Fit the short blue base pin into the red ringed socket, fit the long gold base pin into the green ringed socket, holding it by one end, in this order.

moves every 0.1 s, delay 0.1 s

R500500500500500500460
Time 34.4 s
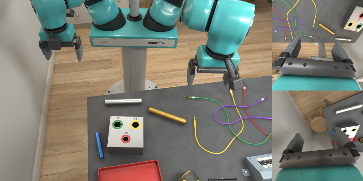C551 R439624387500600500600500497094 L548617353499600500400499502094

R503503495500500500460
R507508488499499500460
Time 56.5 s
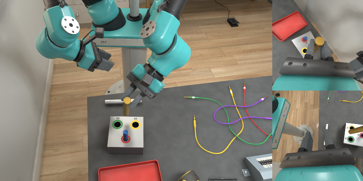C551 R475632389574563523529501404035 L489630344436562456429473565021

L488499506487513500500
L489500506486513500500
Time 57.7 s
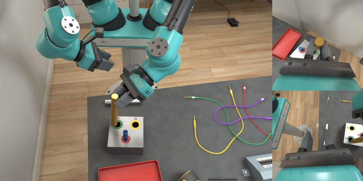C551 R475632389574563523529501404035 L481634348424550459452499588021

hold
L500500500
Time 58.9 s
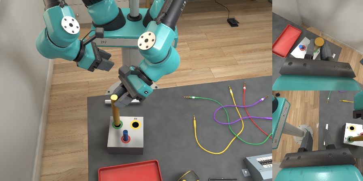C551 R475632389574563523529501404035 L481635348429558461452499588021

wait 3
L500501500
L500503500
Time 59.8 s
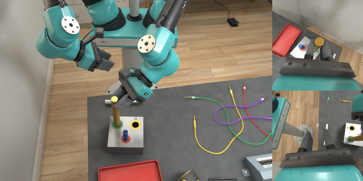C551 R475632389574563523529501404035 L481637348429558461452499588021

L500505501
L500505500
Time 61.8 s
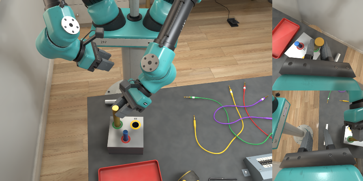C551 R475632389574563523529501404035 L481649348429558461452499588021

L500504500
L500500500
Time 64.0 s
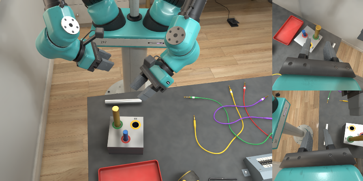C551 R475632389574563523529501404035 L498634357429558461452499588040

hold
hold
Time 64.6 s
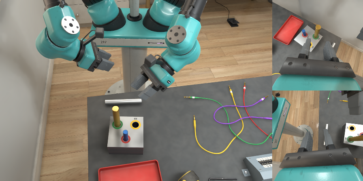C551 R475632389574563523529501404035 L498634357429558461452499588040

hold
hold
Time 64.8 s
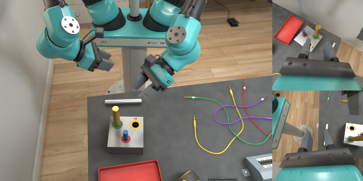C551 R475632389574563523529501404035 L498634357429558461452499588040

done
